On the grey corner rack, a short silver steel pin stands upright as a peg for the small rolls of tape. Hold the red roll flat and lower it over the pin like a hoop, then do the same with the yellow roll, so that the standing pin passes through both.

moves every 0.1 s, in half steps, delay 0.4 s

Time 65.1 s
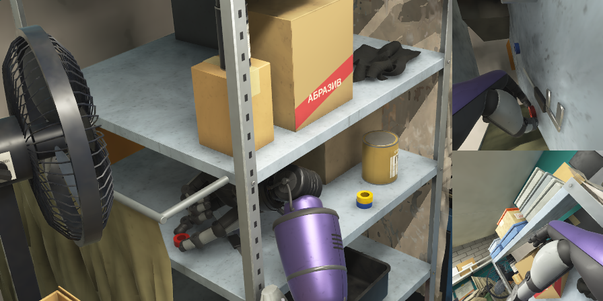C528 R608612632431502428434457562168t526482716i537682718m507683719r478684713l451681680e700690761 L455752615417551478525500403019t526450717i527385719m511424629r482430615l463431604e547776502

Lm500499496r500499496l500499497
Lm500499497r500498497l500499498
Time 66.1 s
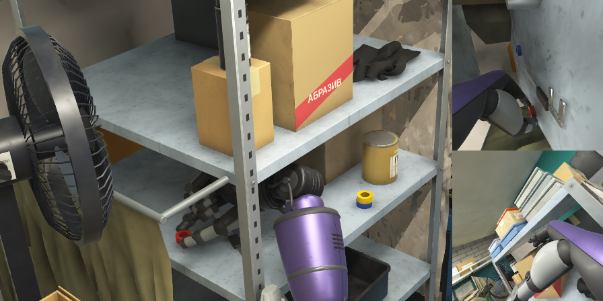C528 R608612632431502427434457561168t526482716i537682718m507683719r478684713l451681680e700690761 L458750616416551482521500402018t526449717i527386719m511423618r483427605l462429595e547776501

L590482505499534498500
L591482509499536496500
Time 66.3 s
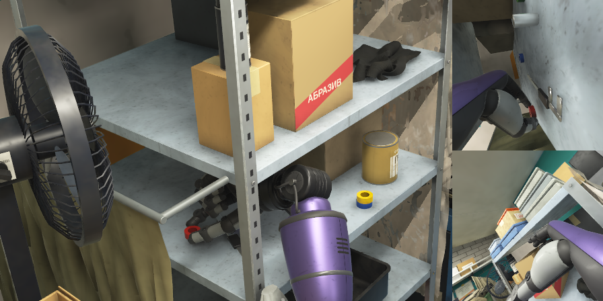C528 R609612632431502427434457561168t526482716i537682718m507683719r478684713l451681680e700690761 L467747616414551494507500400018t526449717i527386719m511423618r483427605l462429595e547776493

L591482509499536496500e499494480
L590480511499534496500e499494488
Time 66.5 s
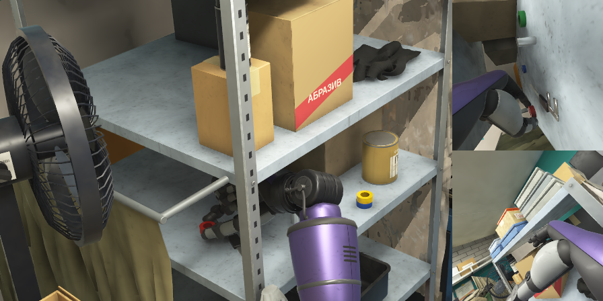C528 R608612632431502427434457561168t526482716i537682718m507683719r478684713l451681680e700690761 L474746617414550504496500400018t526449717i527386719m511423618r483427605l462429595e547776489

L588482512499534496500e497492490
L588482514499536496500
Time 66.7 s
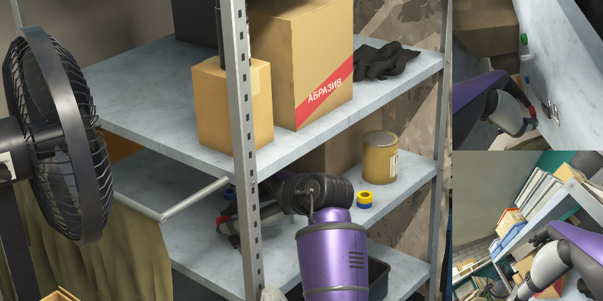C528 R608612632431502427434457561168t526482716i537682718m507683719r478684713l451681680e700690761 L484744619415550515482500402018t526449717i527386719m511423618r483427605l462429595e548776483

L587488514499536496500
L576490515501532496500
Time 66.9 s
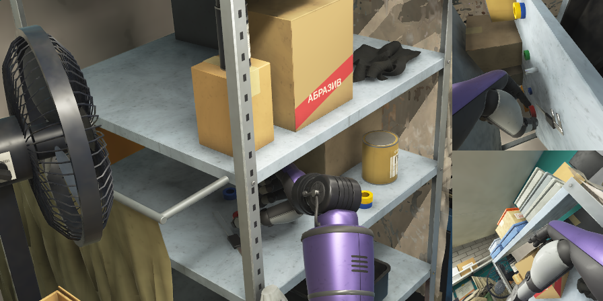C528 R608612632431502427434457561168t526482716i537682718m507683719r478684713l451681680e700690761 L495742621418550527469500405018t526449717i527386719m511423618r483427605l462429595e548775479

L566496514501528496500
L546498509499520496500
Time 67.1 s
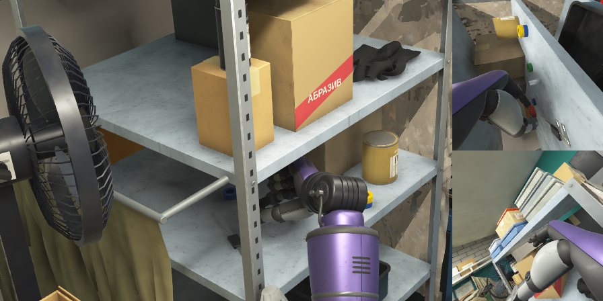C528 R609612632431502427434457561168t526482716i537682718m507683719r478684713l451681680e700690761 L507740623423550540453499412018t526449717i527386719m511423618r483427605l462429595e548773475

L528500505499512498500
L515498502
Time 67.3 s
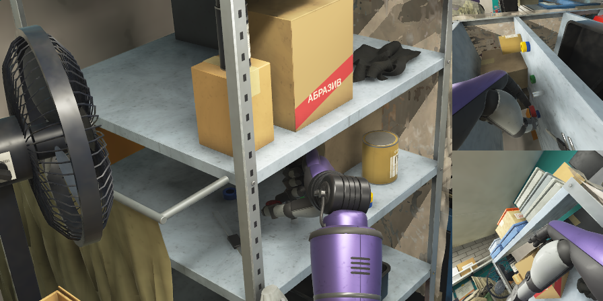C528 R609612632431502427434457561168t526482716i537682718m507683719r478684713l451681680e700690761 L516739626429550549442499418018t526449717i527386719m511423618r483427605l462429595e548773473

hold
L502498499499502498500
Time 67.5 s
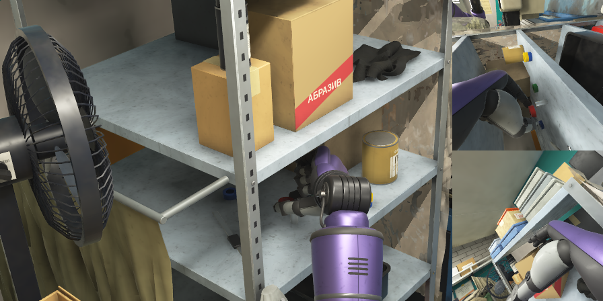C528 R609612632431502427434457562168t526482716i537682718m507683719r478684713l451681680e700690761 L521739627433551554437499422018t526449717i527386719m511423618r483427605l462429595e548772472

hold
hold
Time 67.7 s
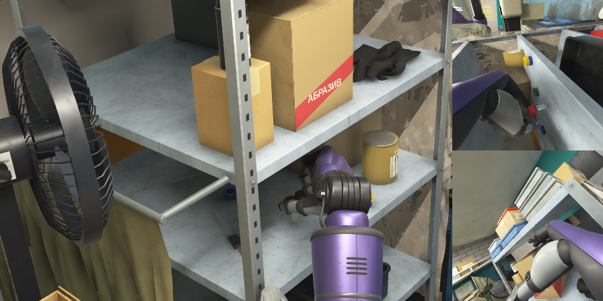C528 R608612632431502427434457562168t526482716i537682718m507683719r478684713l451681680e700690761 L524740628435551556435499424018t526449717i527386719m511423618r483427605l462429595e547772472

L501496498
hold
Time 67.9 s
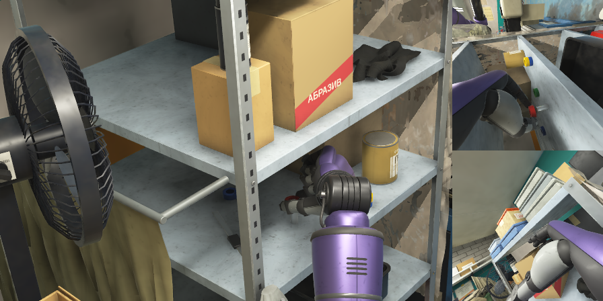C528 R609612632431502428434457562168t526482716i537682718m507683719r478684713l451681680e700690761 L524740628435551556434500425018t526449717i527386719m511423618r483427605l462429595e547772472

hold
L504500499
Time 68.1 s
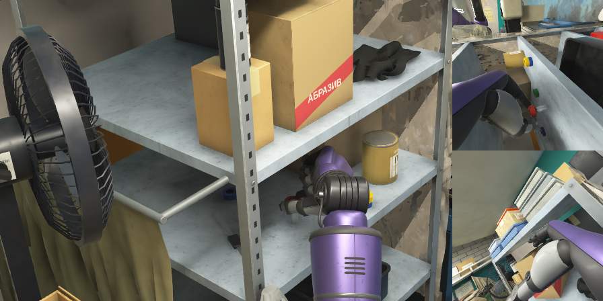C528 R608612632431502428434457562168t526482716i537682718m507683719r478684713l451681680e700690761 L524740628436551557434500425018t526449717i527386719m511423618r483427605l462429595e547772472

L504502499
L504506499
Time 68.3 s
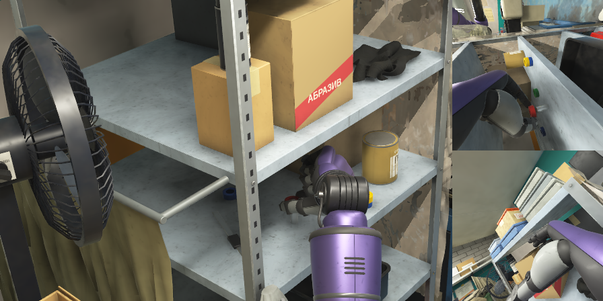C528 R609612632431502428434457562168t526482716i537682718m507683719r478684713l451681680e700690761 L524740628436551557434500425018t526449717i527386719m511423618r483427605l462429595e547772472

L504510499
L504512499e509518510
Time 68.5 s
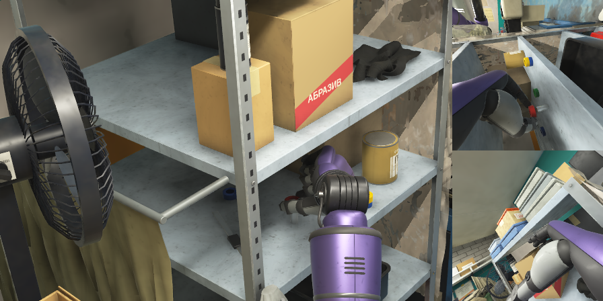C528 R608612632431502428434457562168t526482716i537682718m507683719r478684713l451681680e700690761 L524740628436551557434500425018t526449717i527386719m511423618r483427605l462429595e547772472

L502514499
L502520499
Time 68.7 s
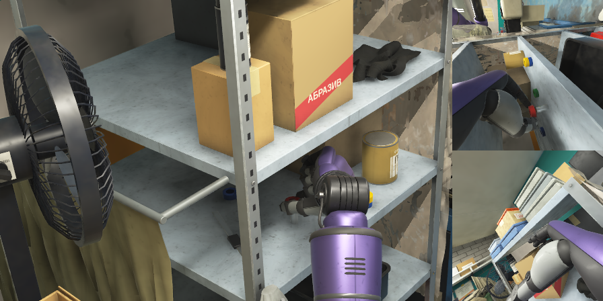C528 R608612632431502428434457562168t526482716i537682718m507683719r478684713l451681680e700690761 L524740628436551557434500425018t526449717i527386719m511423618r483427605l462429595e548772472

L501526498
L503532497
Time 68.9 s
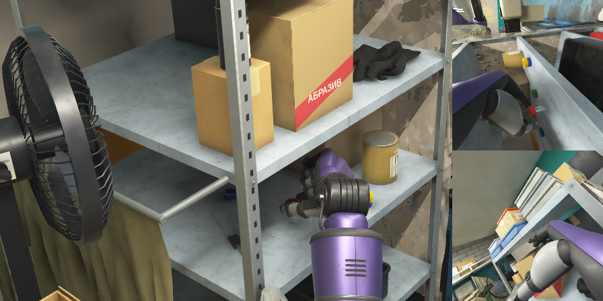C528 R608612632431502428434457562168t526482716i537682718m507683719r478684713l451681680e700690761 L524742628436552557434500425018t526449717i527386719m511423618r483427605l462429595e549774471

L503532497
L502526499
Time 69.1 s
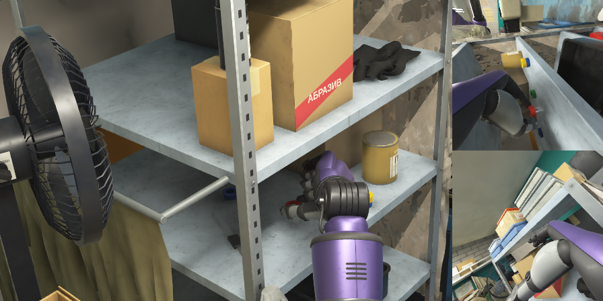C528 R608612632431502428434457562168t526482716i537682718m507683719r478684713l451681680e700690761 L524744628436552557434500425018t526449717i527386719m511423618r483427605l462429595e550775471

L502516499
L504506499
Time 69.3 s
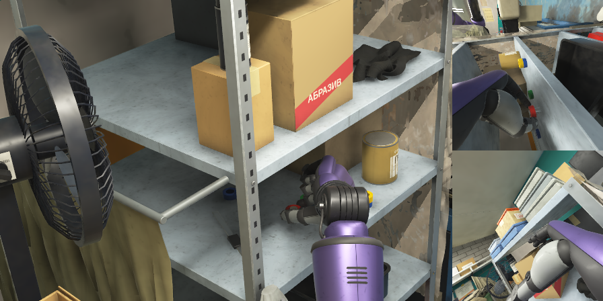C528 R608612632431502427434457562168t526482716i537682718m507683719r478684713l451681680e700690761 L524748628436552557434500425018t526449717i527386719m511423618r483427605l462429595e551777469

L503500497
hold
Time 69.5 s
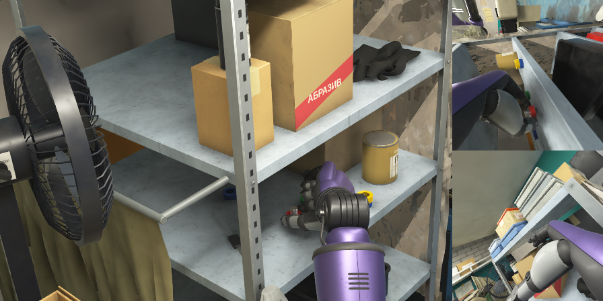C528 R608612632431502427434457562168t526482716i537682718m507683719r478684713l451681680e700690761 L524751628436551557434500425018t526449717i527386719m511423618r483427605l462429595e552778468

hold
L502498499t501497500
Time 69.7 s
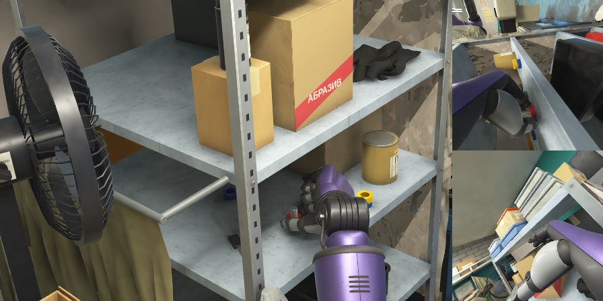C528 R608612632431502428434457562168t526482716i537682718m507683719r478684713l451681680e700690761 L524752628436551557434500425018t526449717i527386719m511423618r483427605l462429595e553779467

Lt500499500i500501500
Lt500501500i500499500
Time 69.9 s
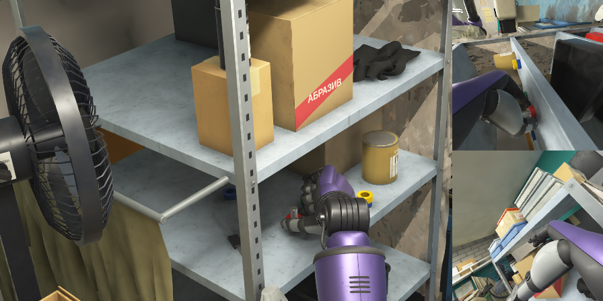C528 R609612632431502428434457562168t526482716i537682718m507683719r478684713l451681680e700690761 L524752628436551557434500425018t526449717i527386719m511423618r483427605l462429595e554779467

Lt500502500i500497500
Lt500503500i500496500
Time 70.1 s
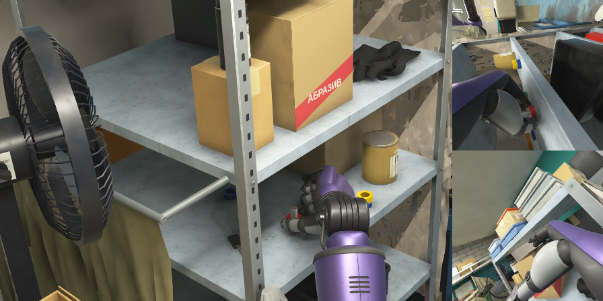C528 R608612632431502428434457562168t526482716i537682718m507683719r478684713l451681680e700690761 L524752628436551557434500425018t526449717i527386719m511423618r483427605l462429595e554779467

Lt500504500i500495500
Lt500506500i500495500m500500504r500501503l500501503
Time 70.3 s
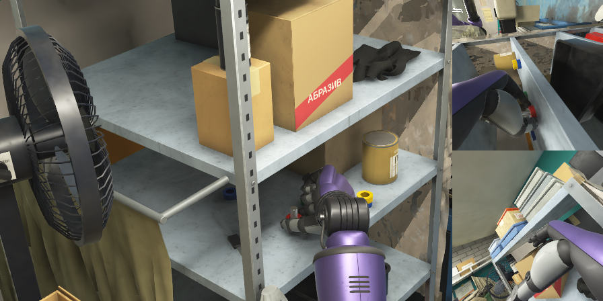C528 R609612632431502428434457562168t526482716i537682718m507683719r478684713l451681680e700690761 L524752628436551557434500425019t526449718i527386720m511423618r483427605l462429595e554779467

Lt500505500m500503507r500502508
Li499499500m500502507r500502508
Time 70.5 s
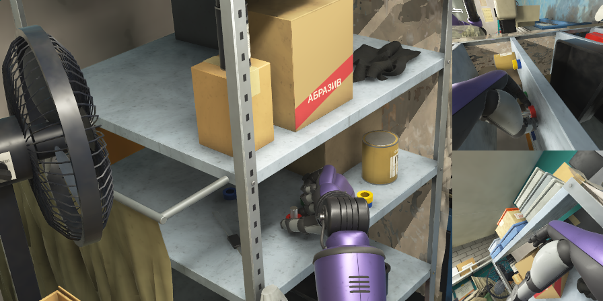C528 R608612632431502428434457562168t526482716i537682718m507683719r478684713l451681680e700690761 L524753628436551557434500425021t526451718i527384720m511423618r483427605l462429595e554779467

Lm500501506r500502505l501500503
Lr500500503l501500503
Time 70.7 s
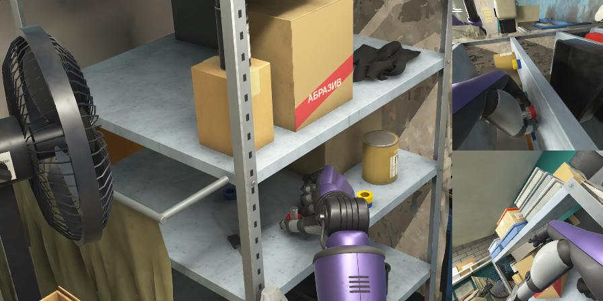C528 R608612632431502428434457562168t526482716i537682718m507683719r478684713l451681680e700690761 L524753628436551557434500425025t526453718i527381720m511423618r483427605l462429595e554779467

Lm499499503r500500502l501500503
Lm499499503l500500503
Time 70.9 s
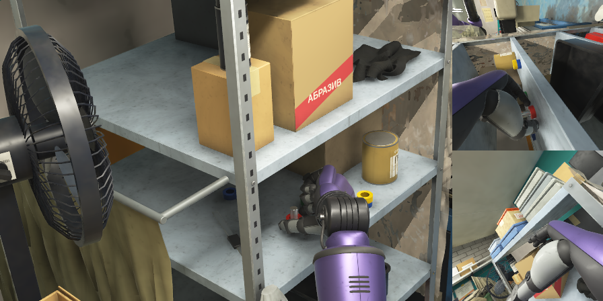C528 R608612632431502428434457562168t526482716i537682718m507683719r478684713l451681680e700690761 L524753628436552557434500425029t526457718i527378720m511425624r483429612l462430598e553779467

Lr500500501l500501502
Lm500499502l501501502
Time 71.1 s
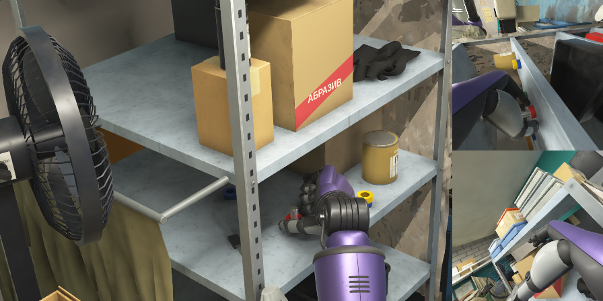C528 R608612632431502428434457562168t526482716i537682718m507683719r478684713l451681680e700690761 L524753628436552557434500425029t526457718i526378720m511425627r483430614l462430600e553779467

L503498497t500502500i500499500
L511494493l501501501
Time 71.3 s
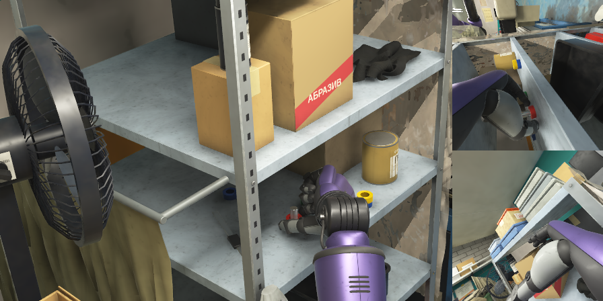C528 R608612632431502428434457562168t526482716i537682718m507683719r478684713l451681680e700690761 L524753628436551557434500425030t526457718i526378720m511425628r483430615l462430601e553779467

L519488487500502500500
L539476481499506498500
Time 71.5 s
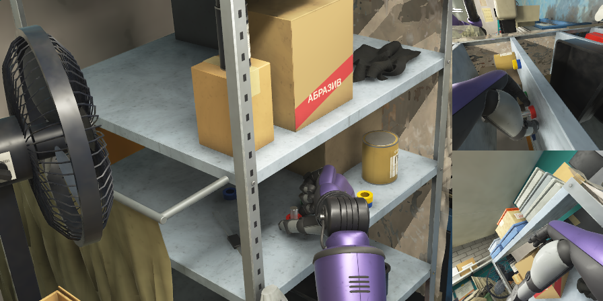C528 R608612632431502428434457562168t526482716i537682718m507683719r478684713l451681680e700690761 L524753628436551557434500425030t526457718i526378720m511425629r483430615l462431603e553779467

L556468479498510499500e490490509
L574464484495516497500
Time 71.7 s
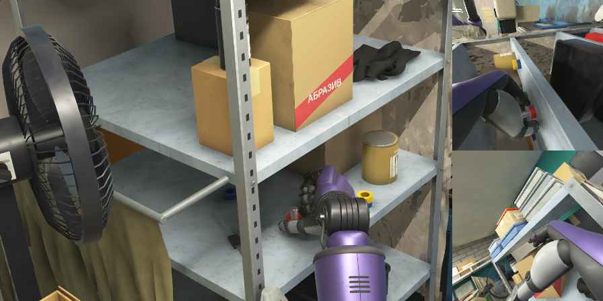C528 R608612632431502428434457562168t526482716i537682718m507683719r478684713l451681680e700690761 L525752627436551557434500425032t526459718i527377720m511424630r483430616l463431604e554779467

L586466496492520494500
L589470509490524494500
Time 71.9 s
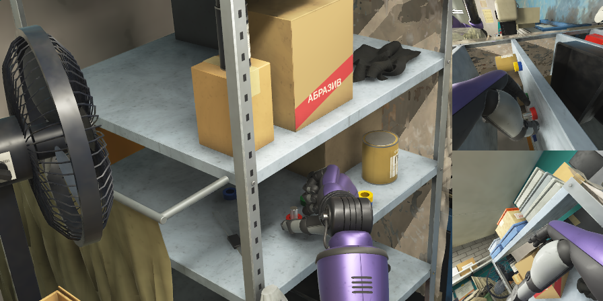C528 R608612632431502427434457562168t526482716i537682718m507683719r478684713l451681680e700690761 L527751626436552557433500426033t526459718i527376720m511424630r483430616l463432604e554778466

L592474519490528494500
L590480528492530492500
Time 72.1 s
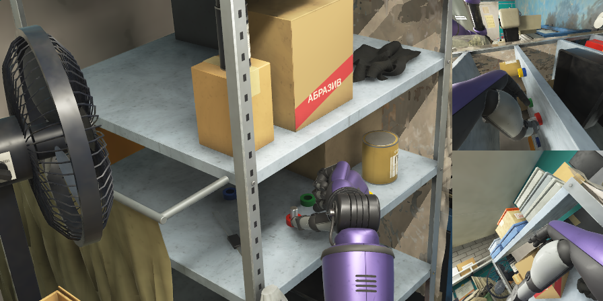C528 R608612632431502427434457561168t526482716i537682718m507683719r478684713l451681680e700690761 L534747624440552560429500429033t526459718i527376720m511424630r483430616l463432604e553777465

L587484533491532490500e479494584
L576490538492530492500
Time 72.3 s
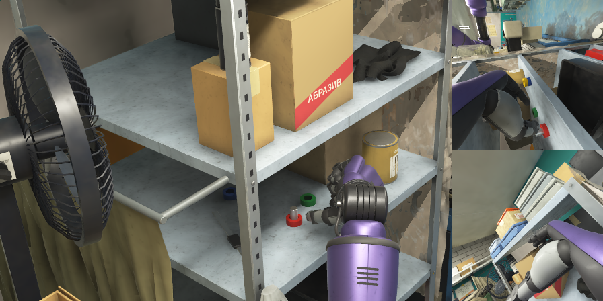C528 R608612632431502428434457562168t526482716i537682718m507683719r478684713l451681680e700690761 L544744624445555563424499435033t526459718i527376720m511424630r483430616l463432604e550774467

L560496538494524493500
L535502532497516495500
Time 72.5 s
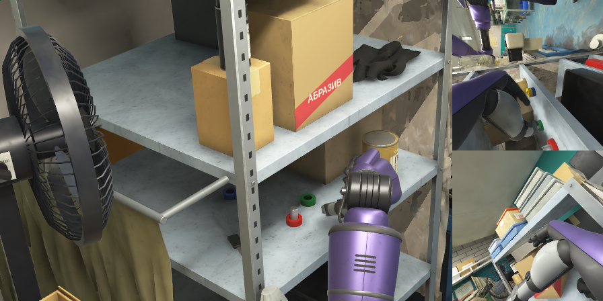C528 R608612632431502428434457562168t526482716i537682718m507683719r478684713l451681680e700690761 L555742627453558567417498444033t526459718i527376720m511424630r483430616l463432604e547771472

L514502523499508496500
L505500511
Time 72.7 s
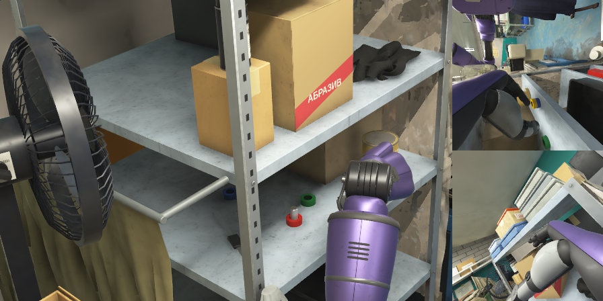C528 R609612632431502428434457562168t526482716i537682718m507683719r478684713l451681680e700690761 L564741631463561570411499454033t526459718i527376720m511424630r483430616l463432604e544770480

R503498497 L503498503501502498500
hold
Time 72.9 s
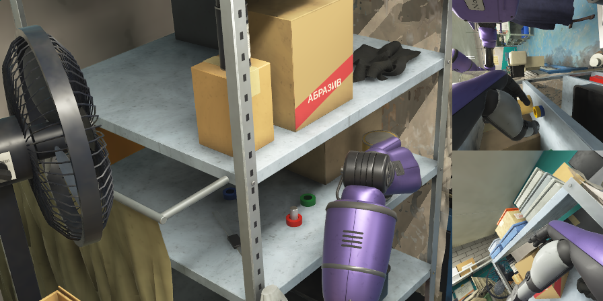C528 R609612632431502428434457562168t526482716i537682718m507683719r478684713l451681680e700690761 L571742636470564571408499462033t526459718i527376720m511424630r483430616l463432604e542768490

hold
hold
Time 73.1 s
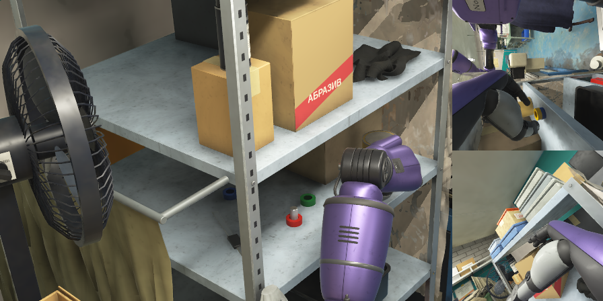C528 R608612632431502428434457562168t526482716i537682718m507683719r478684713l451681680e700690761 L571742637471564571407499463033t526459718i527376720m511424630r483430616l463432604e542769491

L499504504
L497512511
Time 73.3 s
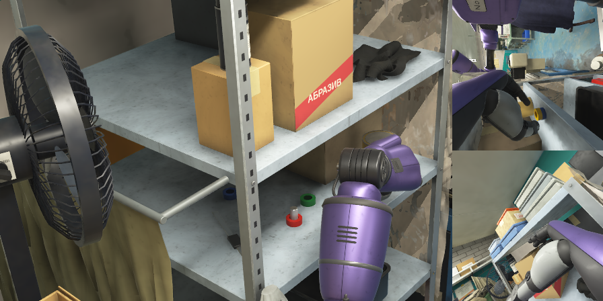C528 R609612632431502428434457562168t526482716i537682718m507683719r478684713l451681680e700690761 L571742638472564571407500463033t526459718i527376720m511424630r483430616l463432604e542769492

L494518518
L495522520
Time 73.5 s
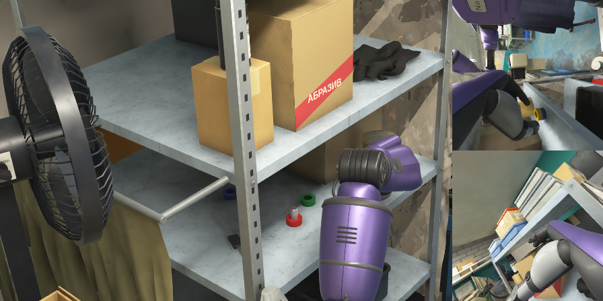C528 R609612632431502428434457562168t526482716i537682718m507683719r478684713l451681680e700690761 L571742638472564572407500463033t526459718i527376720m511424630r483430616l463432604e542769492

L497520513
L499516504
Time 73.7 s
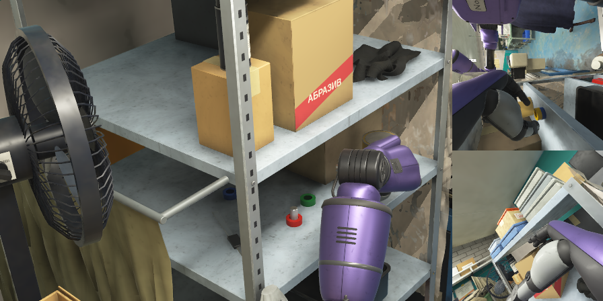C528 R609612632431502428434457562168t526482716i537682718m507683719r478684713l451681680e700690761 L571743638472564572407500463033t526459718i527376720m511424630r483430616l463432604e543769492

L502506499
hold
